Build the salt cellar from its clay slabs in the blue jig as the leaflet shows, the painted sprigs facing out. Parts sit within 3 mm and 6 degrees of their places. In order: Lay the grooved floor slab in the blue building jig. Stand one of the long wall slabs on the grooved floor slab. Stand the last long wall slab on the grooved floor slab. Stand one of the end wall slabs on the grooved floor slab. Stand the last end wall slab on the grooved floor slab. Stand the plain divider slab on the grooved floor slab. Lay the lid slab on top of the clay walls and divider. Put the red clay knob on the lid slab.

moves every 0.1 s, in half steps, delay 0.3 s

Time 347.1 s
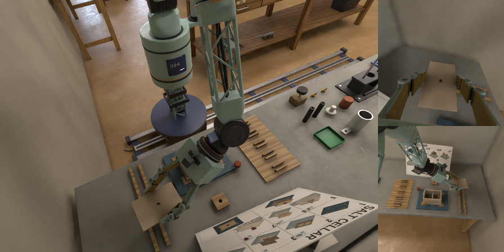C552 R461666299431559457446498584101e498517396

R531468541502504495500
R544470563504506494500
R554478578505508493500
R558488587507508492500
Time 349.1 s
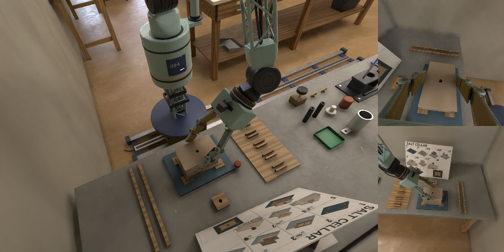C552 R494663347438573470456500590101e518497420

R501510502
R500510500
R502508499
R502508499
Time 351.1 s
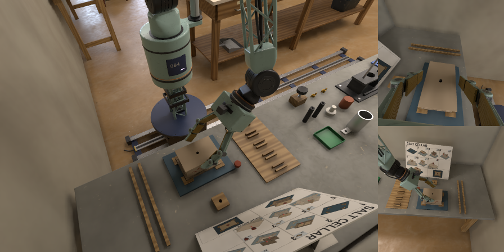C552 R494666347438573470456500590122e519498419

R571480495498474505500
R588494493496468506460
R592500493495466507460
R594504492493464508473
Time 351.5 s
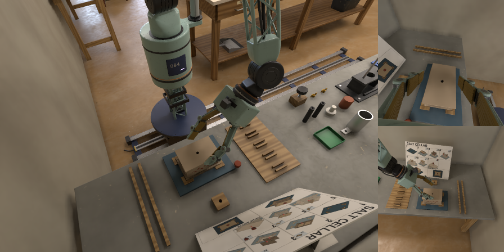C552 R502659346441572462446500584096e522495425

R596510491492464506500
R588520493493466503500
R575536495495472503500
R553548494496478502500
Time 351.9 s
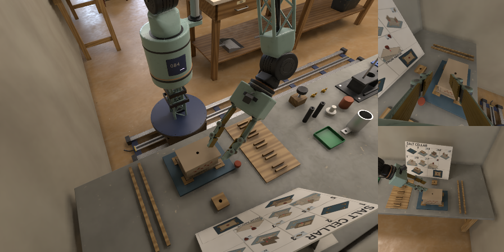C552 R519660345447567448429499571055e533497430

R532550498497486499500
R511542499
R502530499499496498500
R500516500
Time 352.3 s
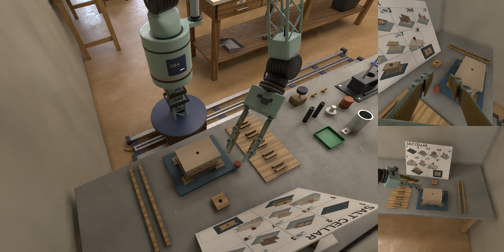C552 R534667344455564438418499557054e542505430

hold
hold
hold
R499510498
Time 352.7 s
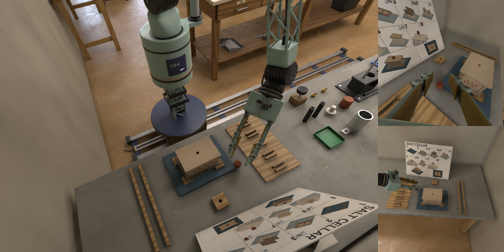C552 R534673344457564436417500555054e543508429

R499522498
R500536500
R501540502
R500534500
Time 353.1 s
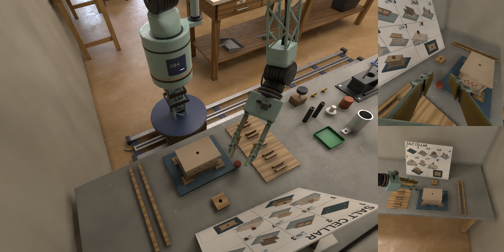C552 R534674344457564436417500555054e544509428

R500524500
R500512500
hold
hold
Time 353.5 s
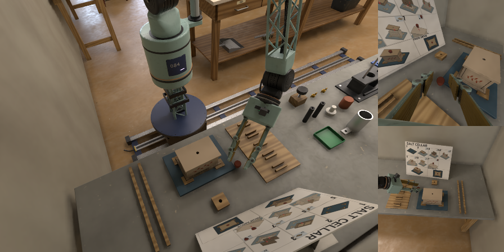C552 R534681344457564436417500556054e546515425

R500498500500500500461
hold
R500500500
hold
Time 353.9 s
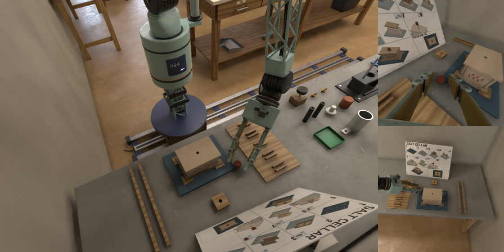C552 R534682344457564436417500556051e546516425

hold
hold
hold
R500498500
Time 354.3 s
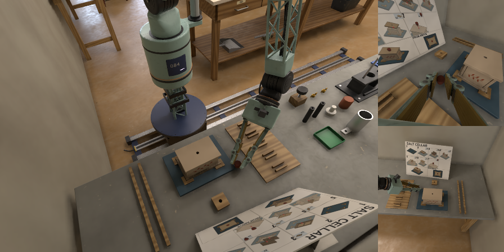C552 R534682344457564436417500555026e546516425

R500496500
R500490500
R500484500
R500470500
R500462500
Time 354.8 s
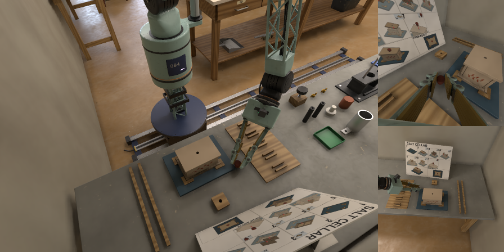C552 R534681344457564436417500555026e546515425

R498466501
R500478500
R500490500
hold
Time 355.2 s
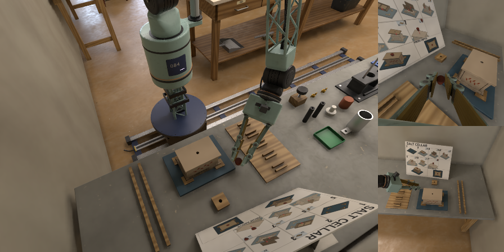C552 R534675344458564436417500555026e544509428

hold
hold
R500490500
R497478499
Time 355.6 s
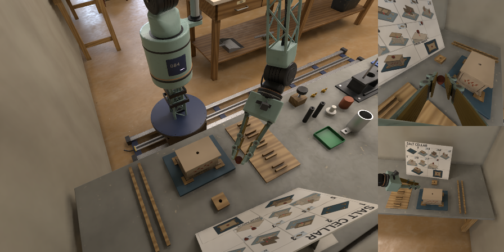C552 R534673344457564436417500556026e543508428

R486458503
R470444503
R447436506
R426440507
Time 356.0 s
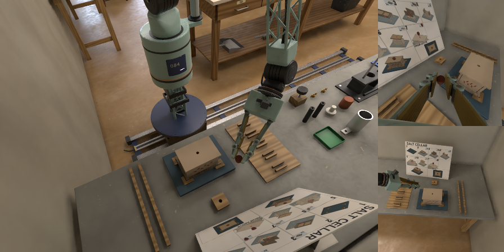C552 R533669344457564436417500555026e542505430

R410450511
R400462513
R400474513501502502500
R403482511
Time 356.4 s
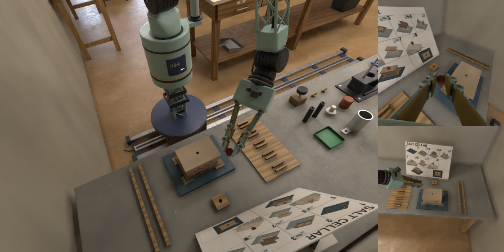C552 R517656346459564436416501554026e529492432

R418498511
R435512509
R462524505
R483526502
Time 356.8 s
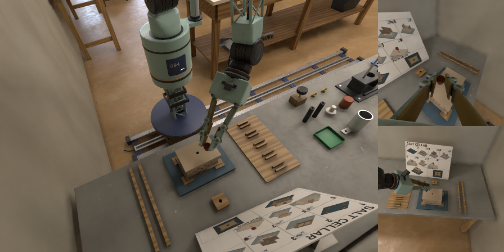C552 R498653348459565436416501554026e516485431

R497518499
R502510499
hold
hold
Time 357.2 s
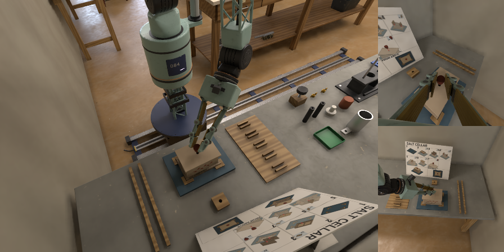C552 R494657349458564436417500555026e516489427

hold
R501506502
R501512502
R500516500
R500516500
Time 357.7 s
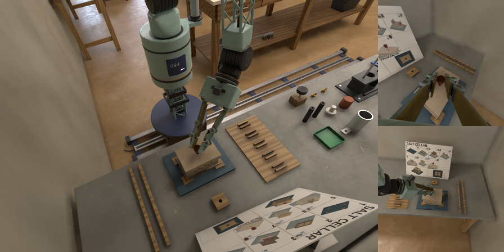C552 R495658349458564436417500555026e516489426

R502514499
R502512499
R500508500
hold
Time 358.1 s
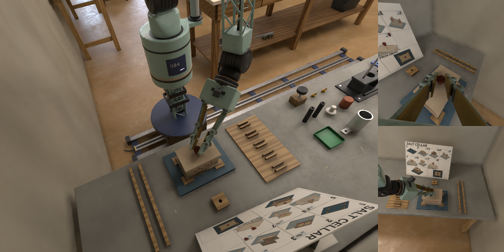C552 R495661349457564436417500555026e518492424

hold
R500502500500500500524
hold
hold
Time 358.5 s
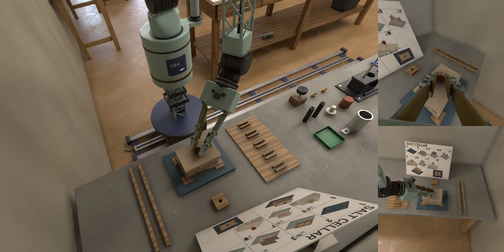C552 R495662349458564436417500555026e518493424

hold
hold
hold
R500498500
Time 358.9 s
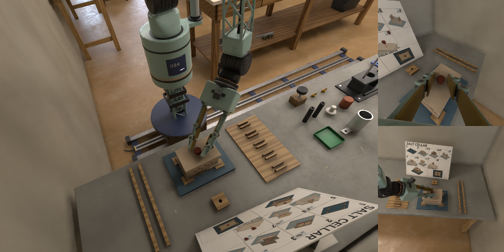C552 R495663349457564436417500555050e518493424

hold
R500492500
R500486500
R502468504
R504448509
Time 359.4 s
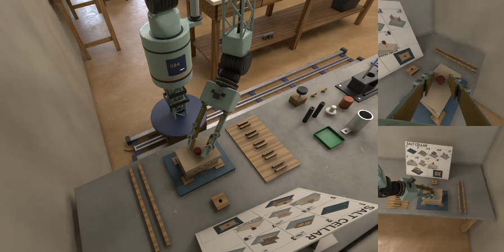C552 R495662349457564436417500555050e518492424

R517438525
R530444548
R539458557
R534470552
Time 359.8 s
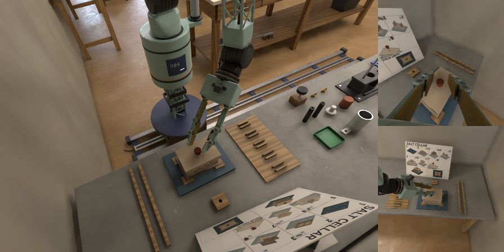C552 R496653351458564436417500555050e516484431

R525484539
R517492525
R509496514
R503500505
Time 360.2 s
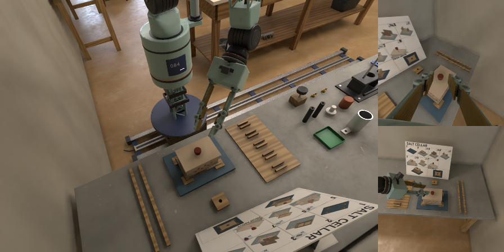C552 R503646362458564436416500555050e519478442

hold
R500500500
hold
hold
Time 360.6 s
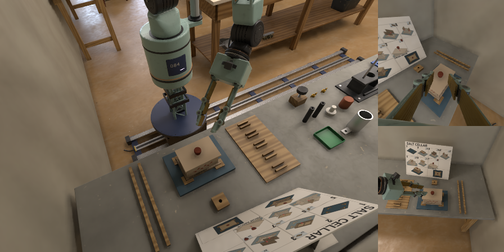C552 R504645364458564436417500555050e520477443

hold
hold
hold
hold
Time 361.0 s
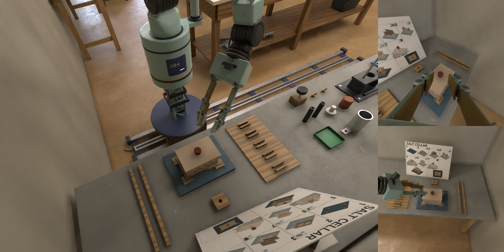C552 R504645363457564436417500555050e520477443

hold
hold
hold
hold
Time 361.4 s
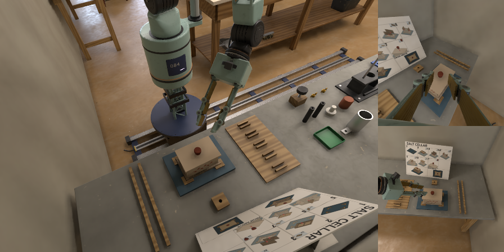C552 R504645363457564436417500555050e520477443

done
